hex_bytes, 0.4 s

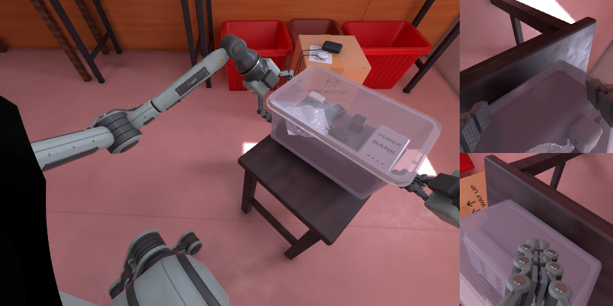R 375 431 227, 0 73 69, -62 54 -57, 0. L 169 454 480, 67 74 -2, 58 -50 65, 105. Camera 947, -1 82 57, 100 1 0

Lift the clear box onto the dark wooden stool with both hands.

8858D68D58397DC802FFF87A74A8C07D48128291B2
